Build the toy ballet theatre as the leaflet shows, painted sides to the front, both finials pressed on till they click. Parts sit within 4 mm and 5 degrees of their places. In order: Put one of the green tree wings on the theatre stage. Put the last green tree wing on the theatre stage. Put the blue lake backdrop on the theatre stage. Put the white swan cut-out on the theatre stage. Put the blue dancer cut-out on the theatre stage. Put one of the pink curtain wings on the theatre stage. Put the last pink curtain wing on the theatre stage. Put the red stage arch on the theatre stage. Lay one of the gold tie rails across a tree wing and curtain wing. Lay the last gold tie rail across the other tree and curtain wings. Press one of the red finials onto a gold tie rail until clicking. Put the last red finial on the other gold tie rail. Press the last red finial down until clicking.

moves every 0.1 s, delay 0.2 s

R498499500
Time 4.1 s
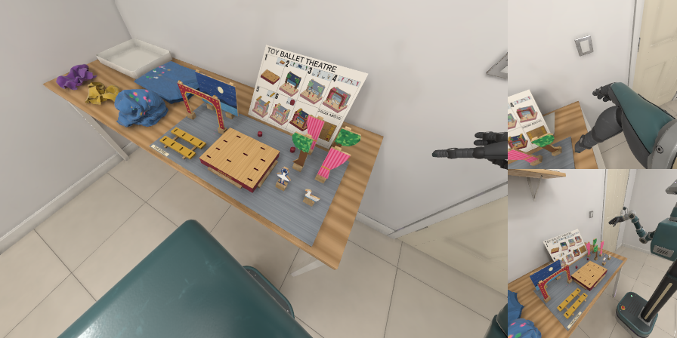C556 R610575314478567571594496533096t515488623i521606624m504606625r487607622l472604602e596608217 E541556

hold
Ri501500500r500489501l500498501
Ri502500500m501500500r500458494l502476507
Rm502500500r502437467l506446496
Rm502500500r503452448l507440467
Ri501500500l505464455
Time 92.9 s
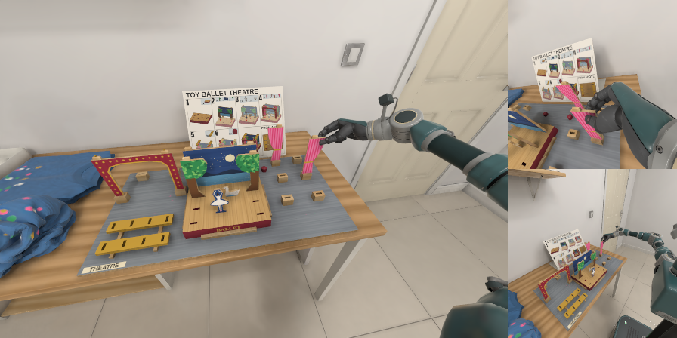C540 R558583385418557493490497599001t515539624i524555625m507555625r490541557l478541552e612557283 E483540

hold
Rr500501499l500501499
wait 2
R499489498r499501499l500501499
R499479498
R499471498
R497467497
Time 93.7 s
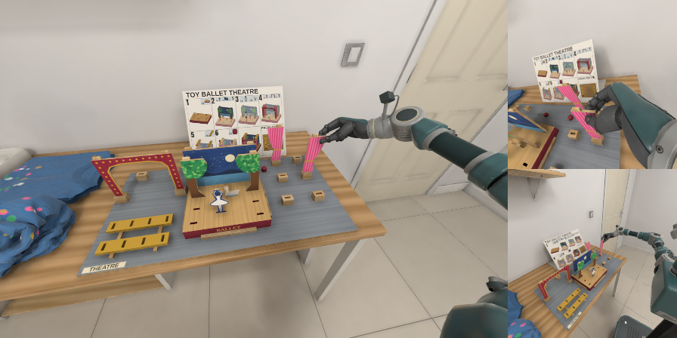C540 R558577385418557493490497599001t515539624i524555625m507555625r490542556l478542551e612557283 E483540

R492458494
R485454488
R475460480
R466472472
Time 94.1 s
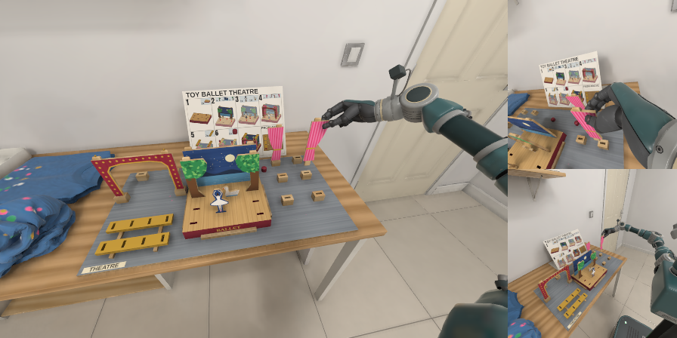C540 R554562383418557494490497599001t515539624i524555625m507555625r490542556l478542551e612554283 E483540

R460486468
R457497466
R456505467
R455509468
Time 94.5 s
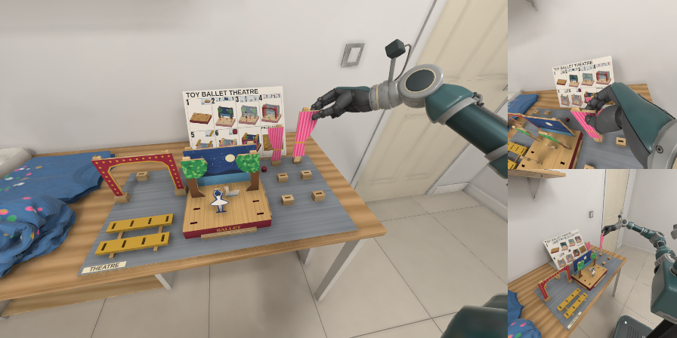C540 R539555371419558494490496599001t515539624i524555625m507555625r490542556l478542551e615555278 E483540

R454510470
R453510471
R452510473e496494507
R451510476e493491512
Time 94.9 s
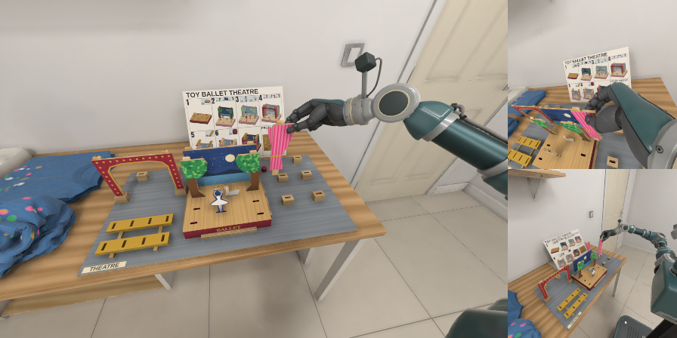C540 R517560357418557494490496599001t515539624i524555625m507555625r490542556l478542551e615556278 E483540

R450509478
R449510481
R448510483
R448510485
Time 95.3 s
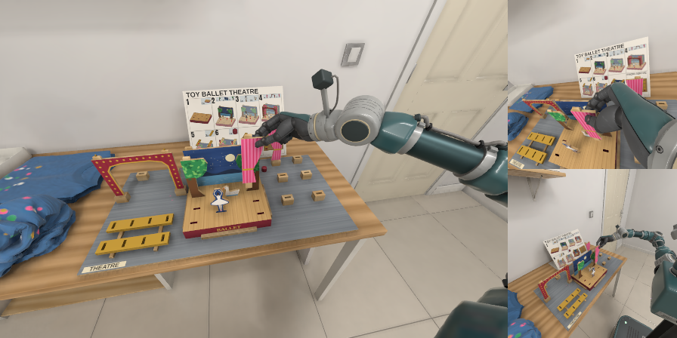C540 R498563349418557493489496599001t515539624i524555625m507555625r490542556l478542551e610551286 E483540

R448510486
R449510487e467490535
R454510488e468493531
R462509489e472496525
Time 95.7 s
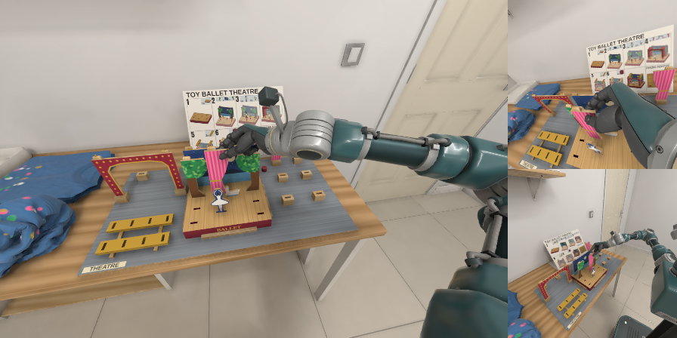C540 R476568343418557493489497599001t515539624i524555625m507555625r490542556l478542551e598546301 E483540

R474507492e480500517
R484505495e489502510
R493503497
hold
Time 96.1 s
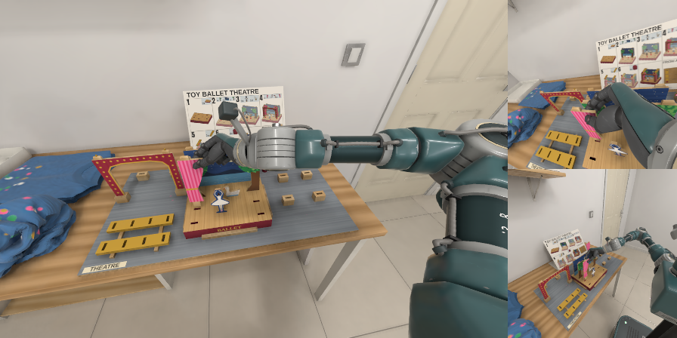C540 R464572340418557493489497599001t515539624i524555625m507555625r490542556l478542551e588545310 E483540

hold
hold
hold
hold
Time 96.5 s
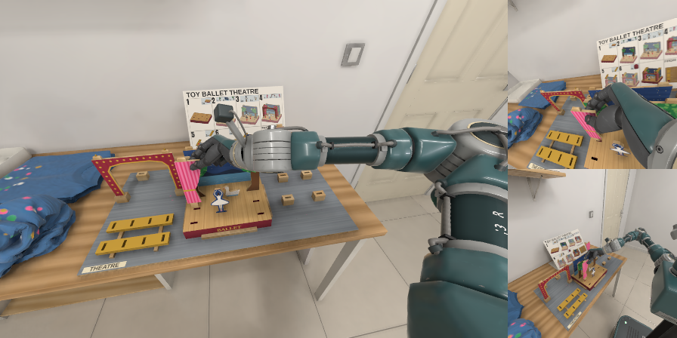C540 R464572340418557493489497599001t515539624i524555625m507555625r490542556l478542551e587546310 E483540

hold
R500501500
hold
hold
Ri498494498m499492496r500501499
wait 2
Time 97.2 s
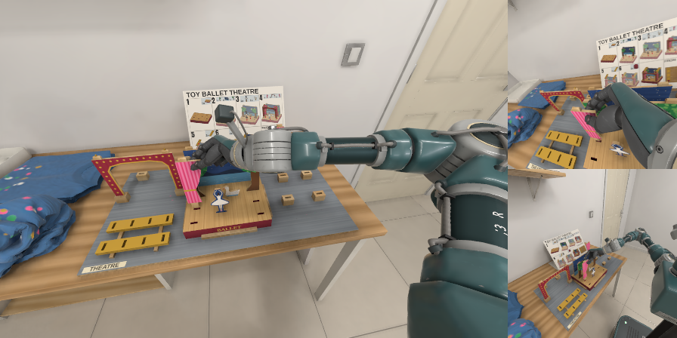C540 R464572340418557493489497599001t515539624i523555625m507555625r490542556l478542551e588546310 E483540

hold
R498500498501499499500
hold
R498500498501499499500
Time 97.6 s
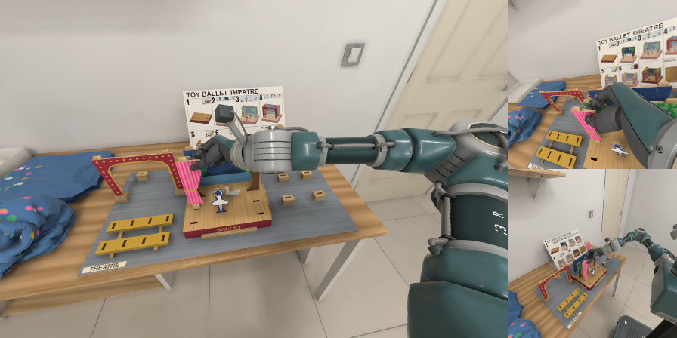C540 R464572340419558493489496599001t516539624i523555625m507555625r490543556l478542551e587546310 E483540

R499502498
R499504498
R500505498
R500504499
